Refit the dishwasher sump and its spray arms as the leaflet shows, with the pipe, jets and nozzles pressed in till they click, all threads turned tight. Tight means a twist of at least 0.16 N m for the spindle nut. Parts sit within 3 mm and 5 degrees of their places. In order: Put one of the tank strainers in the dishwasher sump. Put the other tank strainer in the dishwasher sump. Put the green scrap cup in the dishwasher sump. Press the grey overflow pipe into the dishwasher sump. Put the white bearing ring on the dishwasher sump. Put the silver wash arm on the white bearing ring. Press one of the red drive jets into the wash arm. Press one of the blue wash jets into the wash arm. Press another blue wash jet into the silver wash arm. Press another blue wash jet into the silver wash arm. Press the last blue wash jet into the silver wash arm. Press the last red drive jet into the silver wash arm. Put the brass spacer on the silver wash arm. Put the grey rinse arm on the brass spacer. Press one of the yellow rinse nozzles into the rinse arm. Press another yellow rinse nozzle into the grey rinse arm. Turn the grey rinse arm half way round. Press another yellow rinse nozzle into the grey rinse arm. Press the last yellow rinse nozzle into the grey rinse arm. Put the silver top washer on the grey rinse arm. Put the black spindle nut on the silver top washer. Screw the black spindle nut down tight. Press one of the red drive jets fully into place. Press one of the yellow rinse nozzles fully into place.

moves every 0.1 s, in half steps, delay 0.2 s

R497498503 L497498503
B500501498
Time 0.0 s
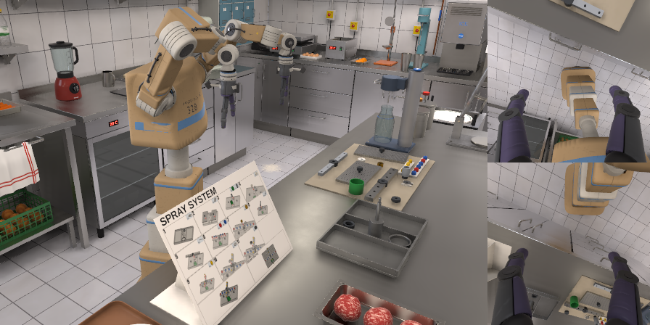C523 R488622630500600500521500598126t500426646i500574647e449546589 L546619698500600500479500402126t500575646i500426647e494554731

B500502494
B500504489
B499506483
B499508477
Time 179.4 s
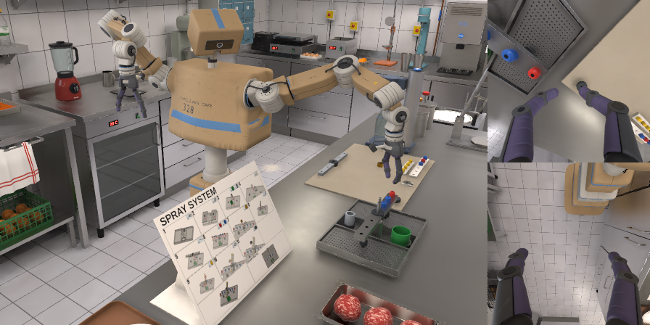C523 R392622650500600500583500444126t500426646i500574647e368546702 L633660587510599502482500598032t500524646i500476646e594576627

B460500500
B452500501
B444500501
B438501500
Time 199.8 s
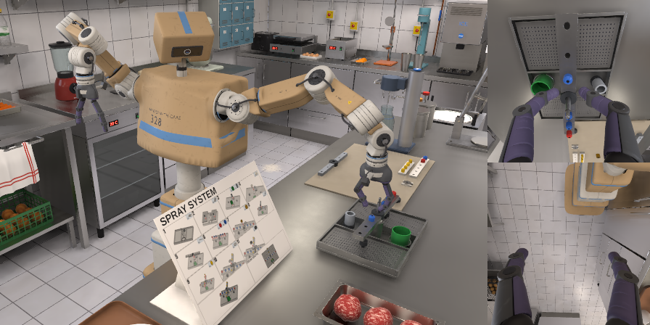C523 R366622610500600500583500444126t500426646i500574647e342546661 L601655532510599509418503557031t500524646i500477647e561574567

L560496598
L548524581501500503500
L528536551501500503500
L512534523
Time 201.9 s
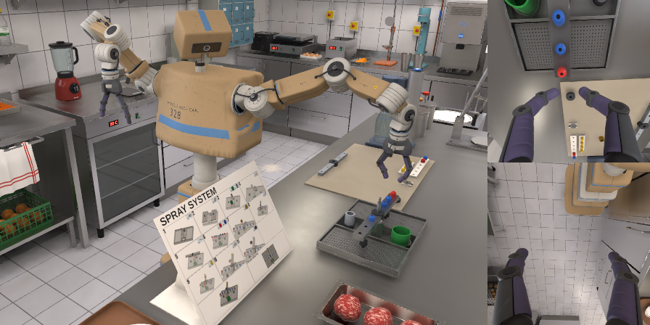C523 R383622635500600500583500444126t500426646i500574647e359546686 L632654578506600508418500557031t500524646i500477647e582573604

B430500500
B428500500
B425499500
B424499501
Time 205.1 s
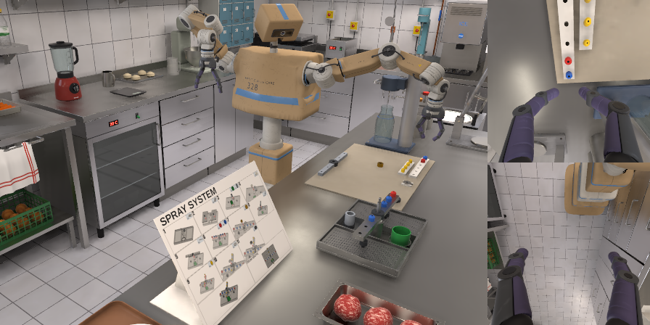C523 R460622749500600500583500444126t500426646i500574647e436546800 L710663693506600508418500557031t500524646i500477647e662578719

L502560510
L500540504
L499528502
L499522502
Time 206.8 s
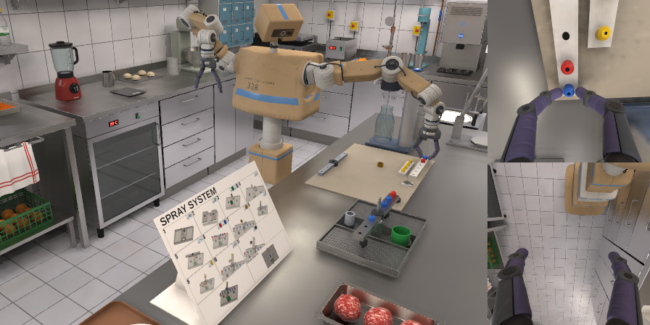C523 R460622749500600500583500444126t500426646i500574647e436546800 L711685696506600508418500557018t500518646i500484647e665591720

Lt500489495i500518491
Lt500482491i500528484
L499494502t500480490i500530483
L498488504t500480490i500529484
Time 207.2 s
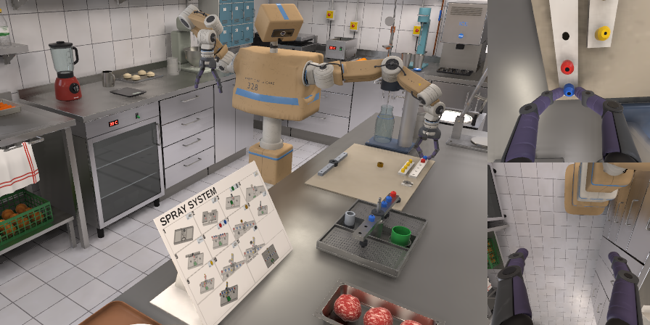C523 R460622749500600500583500444126t500426646i500574647e436546800 L711685696506600508418500557014t500516646i500486647e665591720

L498482504i500529485
L499478502t500480491
L496464498
L492448492499500502500
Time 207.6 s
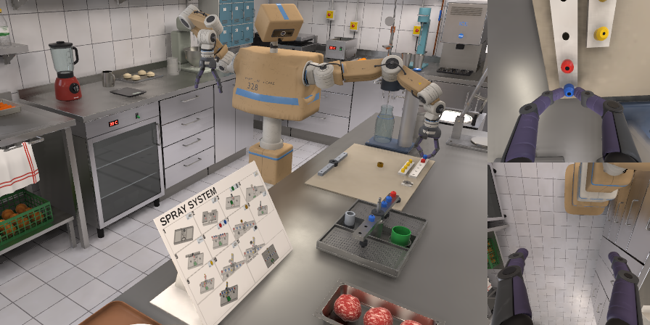C523 R460622749500600500583500444126t500426646i500574647e436546800 L711683696506600508418500557012t500515645i500487646e665590720

L481428472493500506500
L468412452488500508500
L460400435485500511500
L455396426484500513500
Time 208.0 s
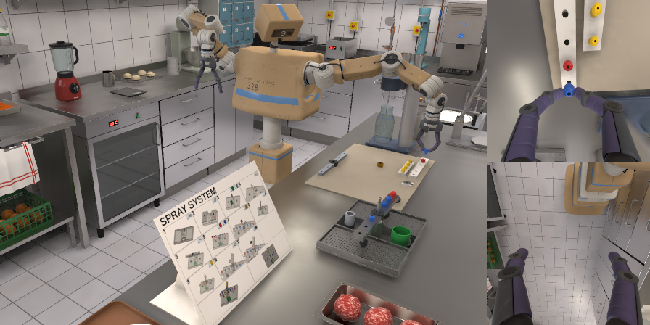C523 R460622749500600500583500444126t500426646i500574647e436546800 L709673693504600506418500557012t500515645i500487646e664584720

L457402427484500513500
L459412433486500512500
L470436452490500509500
L480458470493502506500
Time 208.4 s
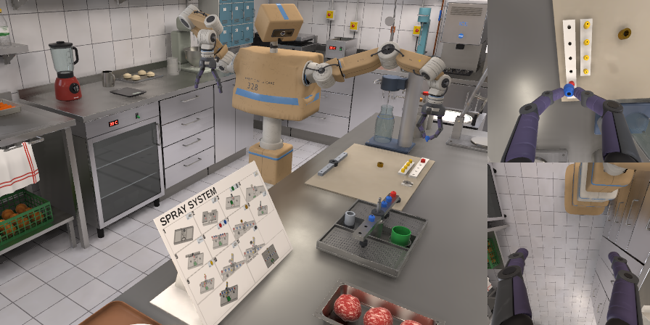C523 R460622749500600500583500444126t500426646i500574647e436546800 L701652678497600495418500557012t500515645i500487646e659574715

L490478487494500504500
hold
L498496504
hold
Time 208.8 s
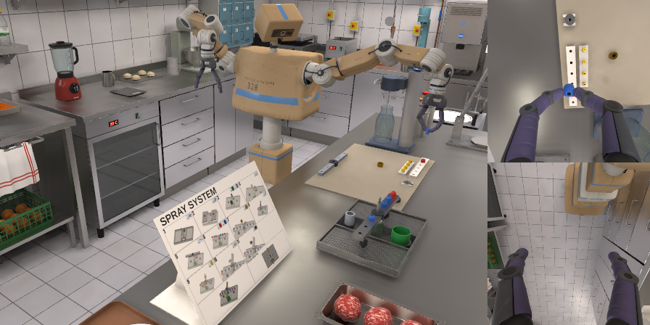C523 R460622748500600500583500444126t500426646i500574647e436546800 L696643669493599490418500558012t500515645i500487646e655571710

hold
B501500500
B505500500
B509500500
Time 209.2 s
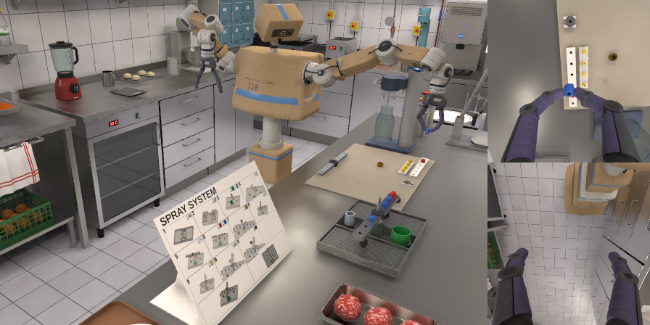C523 R460621749500600500583500444126t500426646i500574647e436546800 L696643669493599489418500557012t500515645i500487646e655571710

B512500500
B515500500
B519500500
B523500500
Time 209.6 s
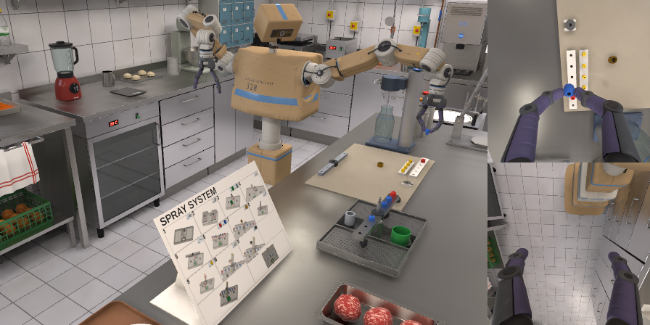C523 R458621746500600500583500444126t500426646i500574647e434546797 L694643667493599489418500557012t500515645i500487646e653571708

B526500500
B530500500
B533500500
B536500500
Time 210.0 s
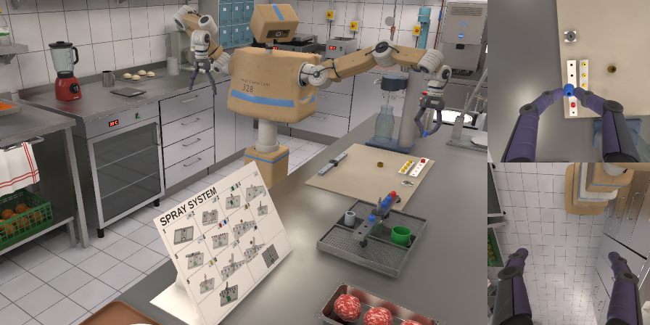C523 R453621738500600500583500444126t500426646i500574647e429546789 L689643659493599489418500557012t500515645i500487646e648571700

B538500499
B541500499
B543500500
B546500500
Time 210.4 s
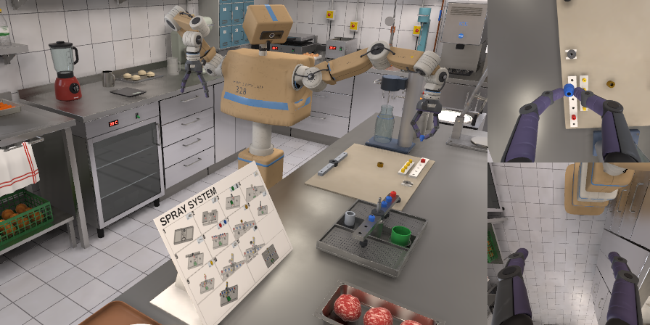C523 R445621726500600500583500444126t500426646i500574647e421546777 L681643646493599489418500558012t500515645i500487646e640571687

B548500500
B550500500
B551500500
B554500499
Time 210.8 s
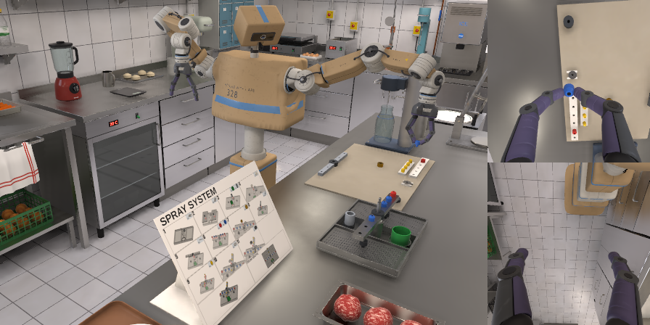C523 R434621710500600500583500444126t500426646i500574647e410546762 L670643631493599489418500558012t500515645i500487646e629571672

B553500499
B554500500
B556500500
B556500500
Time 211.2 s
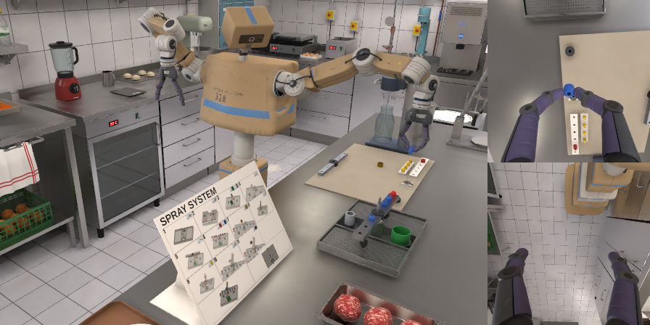C523 R421622692500600500582500443126t500426646i500574647e398546744 L657643612493599490418500558012t500515645i500487646e616571653

B557500500
B556500499
B556500499
B556500500
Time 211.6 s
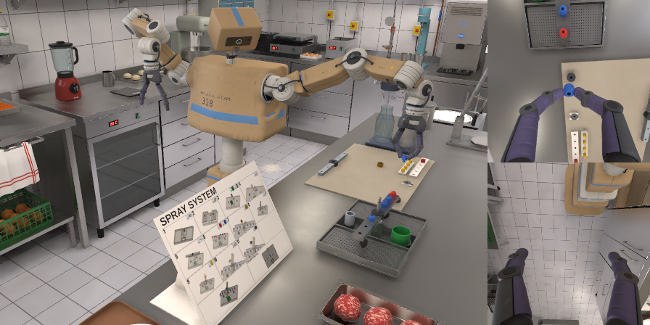C523 R408622672500600500583500443126t500426646i500574647e384546724 L644643593493599490418500558012t500515645i500487646e603571634

B553500500
B554500500
B552500500
B552500499
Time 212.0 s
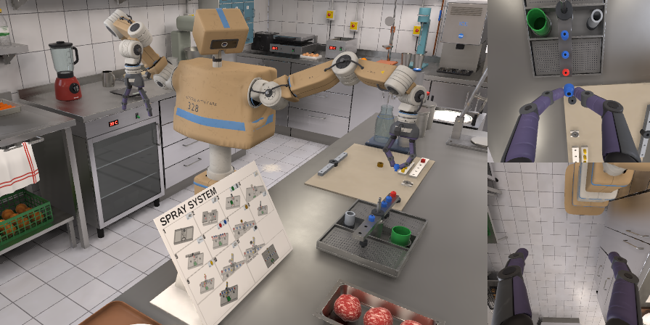C523 R395621653500600500582500443126t500426646i500574647e371546705 L630643573493599490418500558012t500515645i500487646e590571614

B549500499
B547500500
B545500500
B542500500
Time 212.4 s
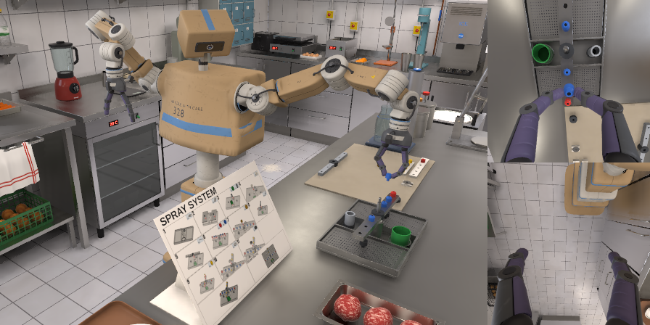C523 R382622635500600500582500443126t500426646i500574647e359546687 L618643555493599490418500558012t500515645i500487646e577571596

B540500500
B538500500
B535500500
B531500499
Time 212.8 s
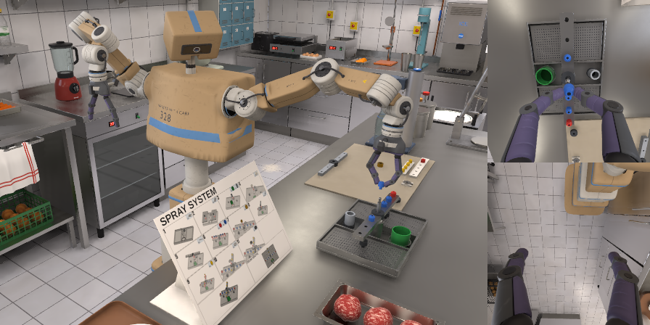C523 R372621621500600500582500443126t500426646i500574647e348546672 L608643540493599490418500558012t500515645i500487646e567571582

B528500499
B525500500
B522500500
B519500500
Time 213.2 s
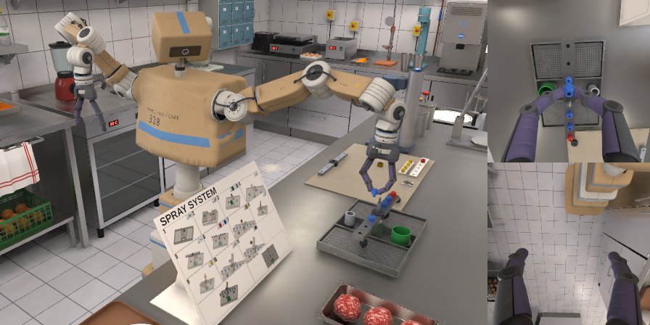C523 R364622610500600500582500443126t500426646i500574647e341546661 L599643529493599490419500558012t500515645i500487646e559571570

B515500500
B511500500
B508500500
hold
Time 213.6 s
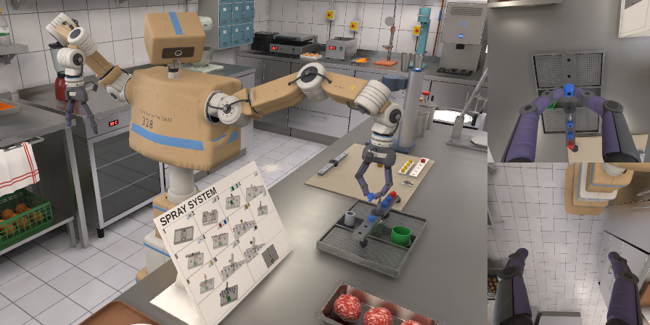C523 R359622603500600500582500443126t500426646i500574647e336546655 L595643522493599490419500558012t500515645i500487646e554571563

hold
hold
L498516504
L498538504501500498500e512514507
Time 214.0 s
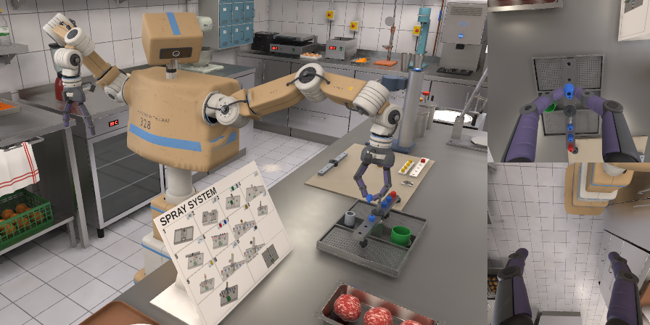C523 R358621601500600500582500443126t500426646i500574647e335546653 L594643520493599490419500558012t500515645i500487646e553571562

L502560505503500497500e517526511
L504570506503500497500e518534508
L502562505
L500542504501500498500
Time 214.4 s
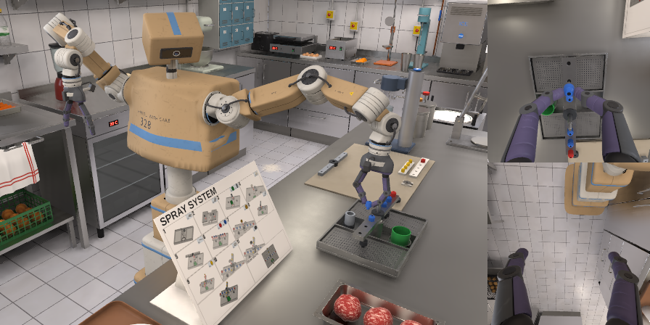C523 R358621601500600500582500443126t500426646i500574647e335546653 L594650521493599491419500558012t500515645i500487646e555574563

L498518504
hold
L498498504
hold
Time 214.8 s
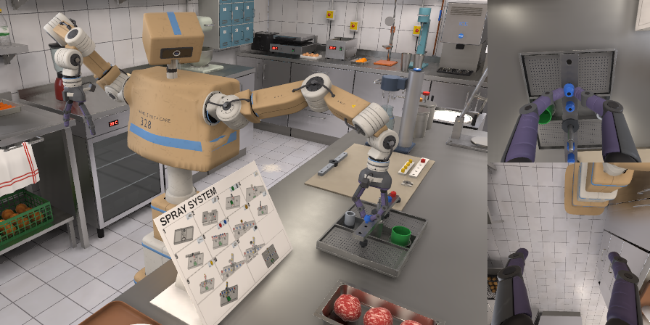C523 R358621601500600500582500443126t500426646i500574647e335546653 L595661521494600492418500558012t500515645i500487646e558579564

hold
hold
hold
L498504504500502500500t500476487i500535479
L498512506500504500500t500475487i500536478
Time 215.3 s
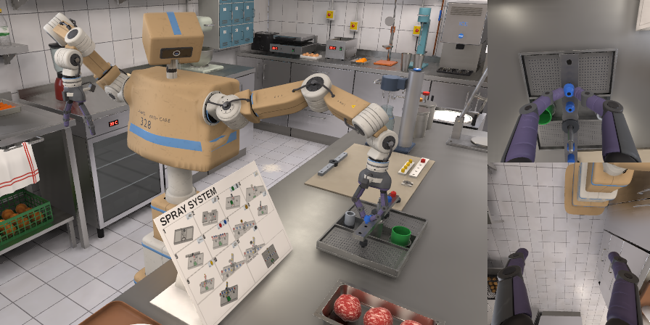C523 R358621601500600500582500443126t500426646i500574647e335546653 L595661521494600492418500558012t500515645i500487646e558579565

L498514506
L498512504
L500508504
L500506504
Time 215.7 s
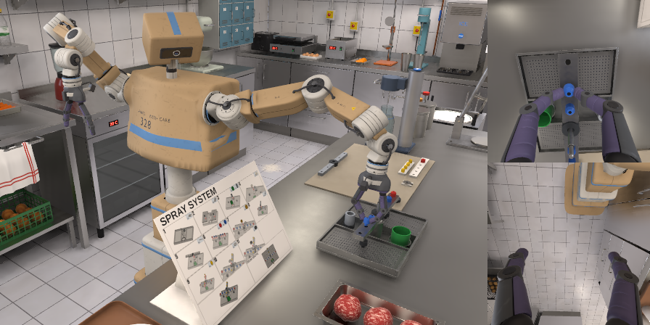C523 R358622601500600500582500443126t500426646i500574647e335546653 L594663521494600492420500559012t500515645i500487646e559580565

L499506502
L499504502
L500502504
L500500506
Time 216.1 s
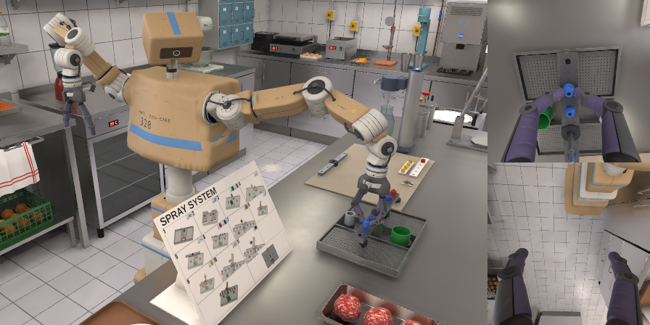C523 R358622601500600500582500443126t500426646i500574647e335546653 L595665521494600492420500559012t500515645i500487646e559582565

L501498507
L503498508
L501498507
L501498507501500498500
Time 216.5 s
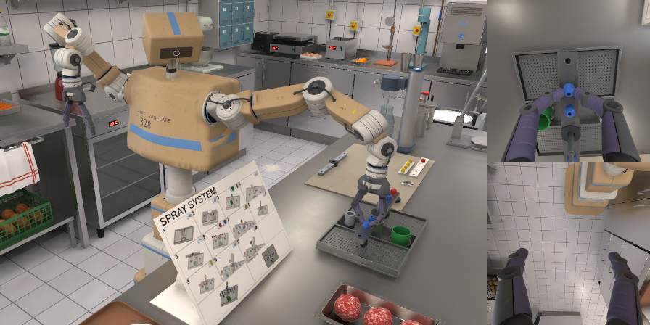C523 R358622601500600500582500443126t500426646i500574647e335546653 L595666522494600492420500559012t500515645i500487646e559582565

L499498502510500491500
L496498498522500483500
L493498495528500479500
L493498495531500478500
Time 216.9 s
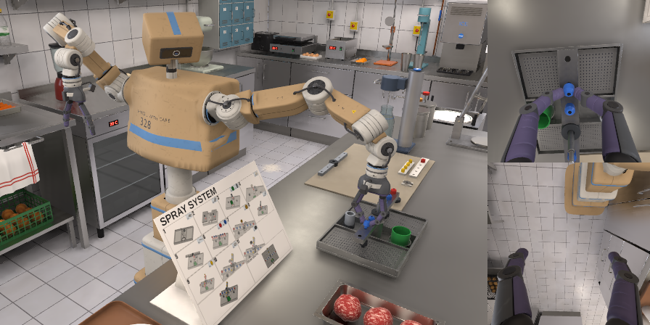C523 R358621601500600500582500443126t500426646i500574647e335546653 L595666522496600495420500560012t500515645i500487646e559582564

L493500495531500478500e457504426
L493502497528500479500e456506429
L495504502519500486500e469506455
hold
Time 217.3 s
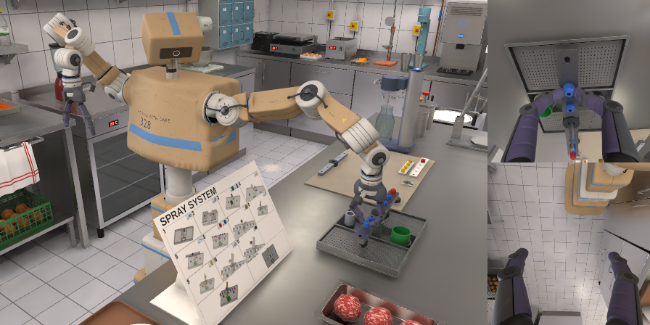C523 R358622601500600500582500443126t500426646i500574647e335546653 L594666521511598515420500560012t500515645i500487646e552581551

hold
hold
hold
hold
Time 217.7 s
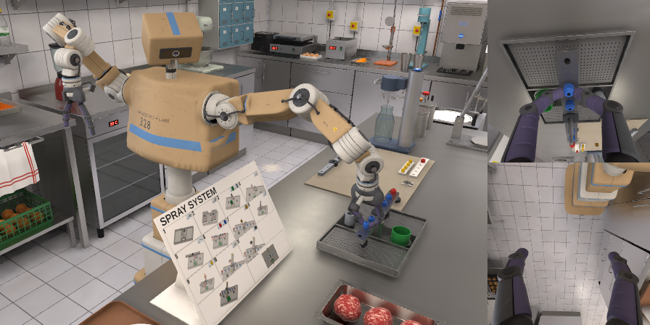C523 R358622601500600500582500443126t500426646i500574647e335546653 L594666520517596523420500560012t500515645i500486646e548582545

L500500504497500501500
L501502507494500504500
L501504507494500504500
L501508507
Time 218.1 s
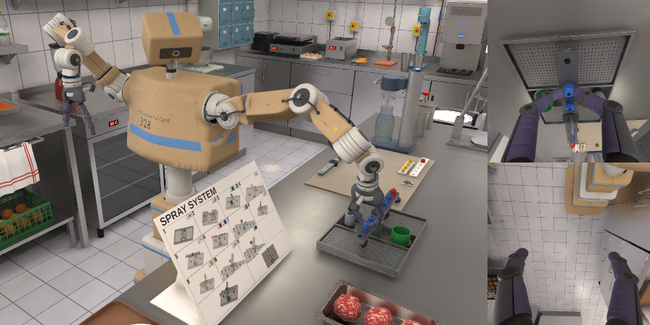C523 R358622601500600500582500443126t500426646i500574647e335546653 L594666520517596522420500560012t500515645i500486646e548582546

L500510506
L500512504
L500514504
L500516506
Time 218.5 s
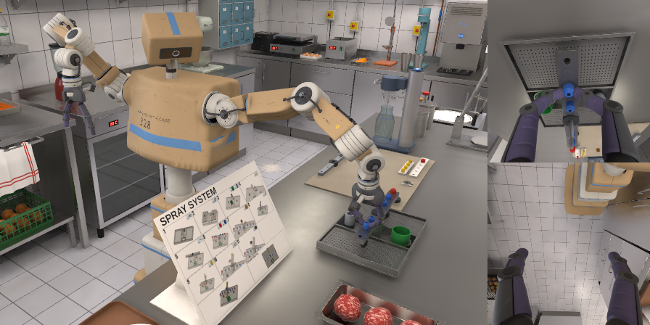C523 R358622601500600500582500443126t500426646i500574647e335546653 L594667520515597520420500560012t500514645i500486646e550582548

hold
hold
hold
L500508504
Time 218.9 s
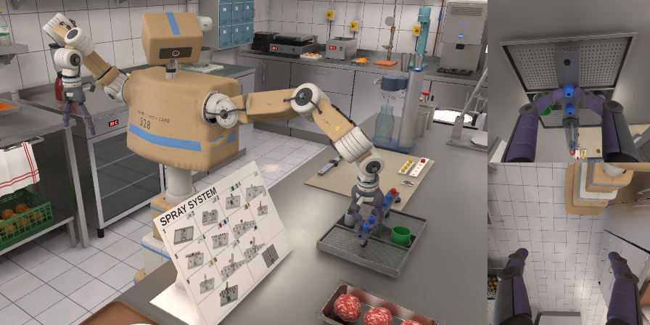C523 R358622601500600500582500443126t500426646i500574647e335546653 L594668521515597520420501560011t500514644i500486646e550582548

hold
hold
L500500504
L502492505
L504490506493500506500
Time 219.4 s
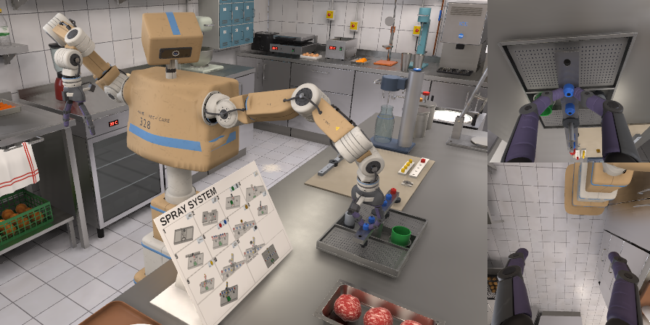C523 R358622601500600500582500443126t500426646i500574647e335546653 L594668521515597520420501560011t500514645i500486646e550583547

L503490508487500510500
hold
L500494506495500502500
L500496504
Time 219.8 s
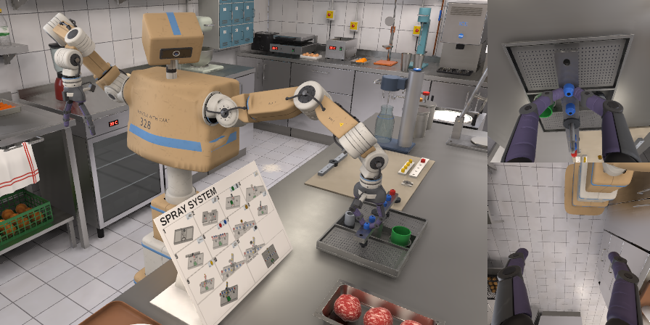C523 R358621601500600500582500443126t500426646i500574647e335546653 L595667521510598514420500560012t500514645i500487646e552581550

L500498504500500500500
hold
hold
hold
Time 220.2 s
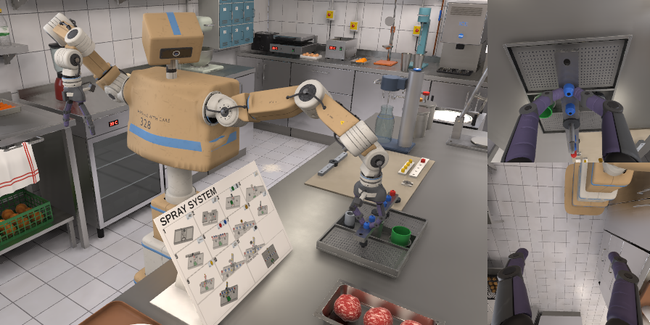C523 R358621601500600500582500443126t500426646i500574647e335546653 L594667521510599514420500560012t500514645i500487646e552581552

Lt500481491i500529485
Lt500493497i500511496
Lt500501500i500499500
Lt500503500i500497500
Lt500505500i500496500
Lt500508501i500492500
Lt500506501i500491500
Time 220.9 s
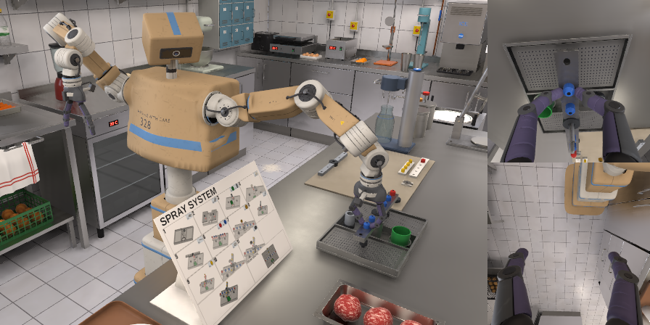C523 R358621601500600500582500443126t500426646i500574647e335546653 L595667521510599514420500560017t500517645i500484646e552581552

Lt500503501i500491501
Li500493500
hold
Li500500501
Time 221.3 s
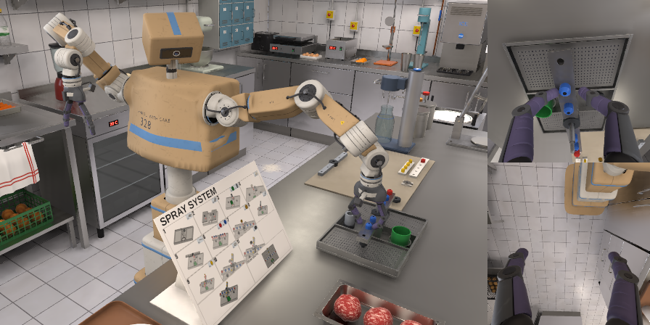C523 R358621601500600500582500443126t500426646i500574647e335546653 L595667521510599514420500560032t500524646i500475646e552581552

Li500503500
L498492504
L498474504i500503500
L502452510
L517434537497500501500
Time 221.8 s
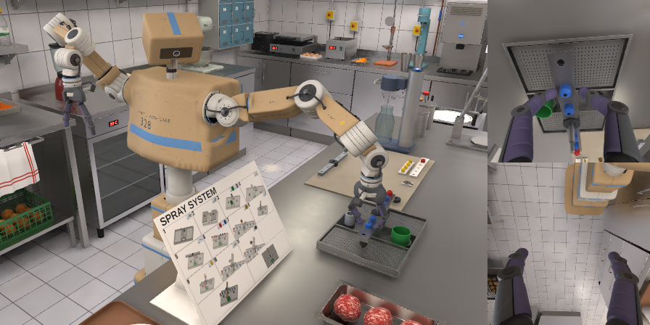C523 R358621601500600500582500443126t500426646i500574647e335546653 L595667521510599514420500560032t500524646i500475646e552581552

L532426568494498504500
L543432590493496506500
L546440593493496506500
L534456573
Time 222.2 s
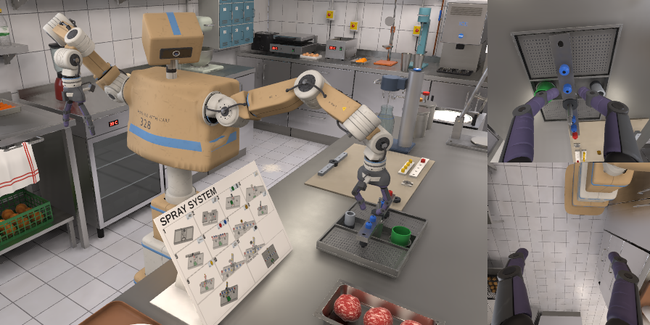C523 R358622601500600500582500443126t500426646i500574647e335546653 L598655527509599512420500559031t500524646i500476647e553573558

L522472546499498502500
L510486524
hold
L498496504500500500500
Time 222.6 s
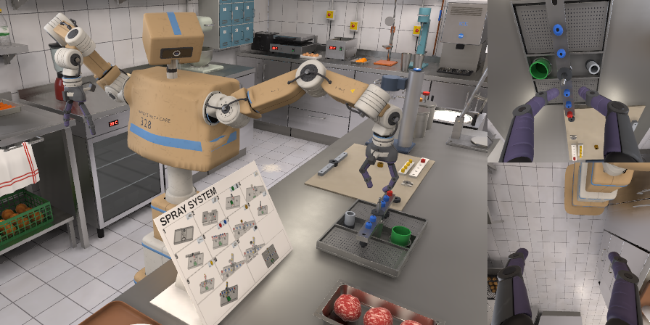C523 R358621601500600500582500443126t500426646i500574647e335546653 L606646542506599508418500558031t500524646i500476647e554569566

hold
hold
B497500500
B491500500
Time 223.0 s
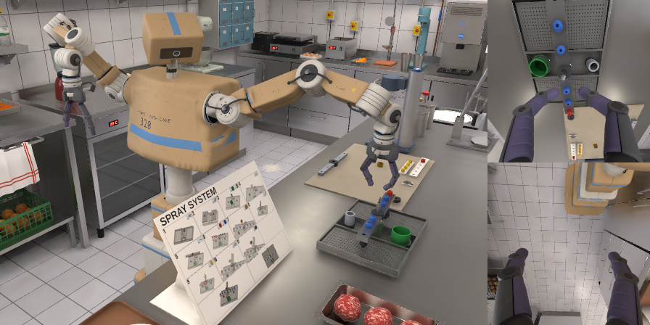C523 R358622601500600500582500443126t500426646i500574647e335546653 L606645543506599509418500557031t500524646i500476647e554569566

B484500500
B477500500
B471500500
B464500500
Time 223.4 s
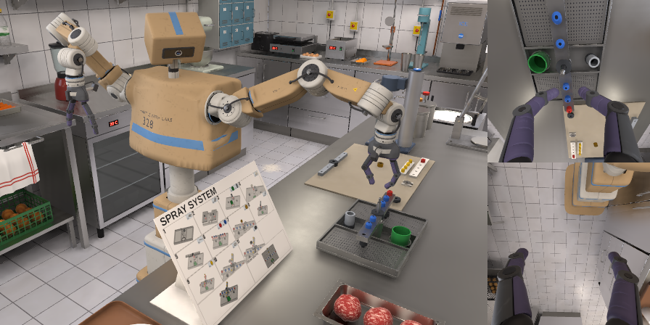C523 R361622605500600500582500443126t500426646i500574647e337546656 L609645547506599509418500557031t500524646i500476647e556569570

B458500500
B452500500
B446500500
B442500500
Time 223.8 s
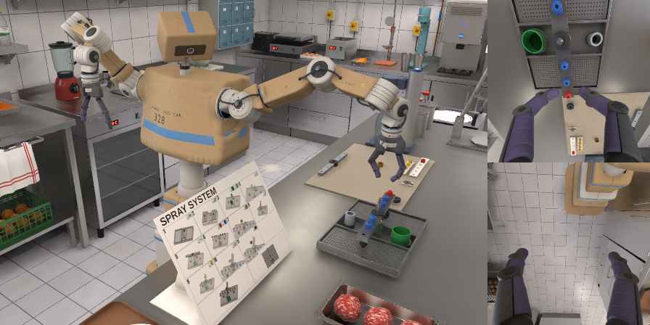C523 R370621618500600500582500443126t500426646i500574647e345546668 L618645560506599509418500557031t500524646i500476647e564569581

B438500500
B434501500
B430501500
B429500500
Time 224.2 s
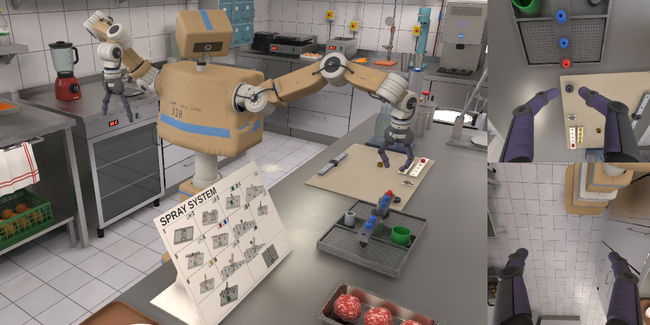C523 R384621639500600500582500443126t500426646i500574647e359546687 L632645580506599509418500557031t500524646i500476647e578569601

B427500500
B424500501
B426500501
B423500500
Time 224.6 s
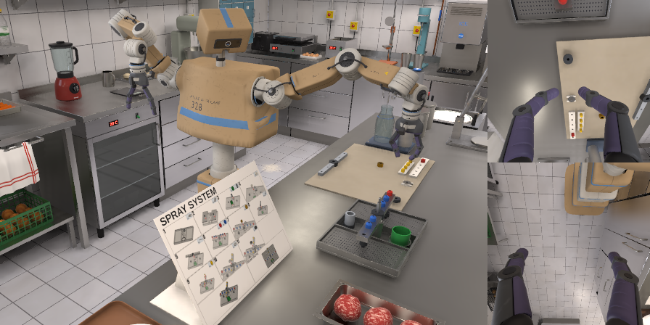C523 R402621664500600500582500443126t500426646i500574647e376546712 L650645605506599509418500557031t500524646i500476647e595569626

B425500500
B428500500
B431500500
B431500500
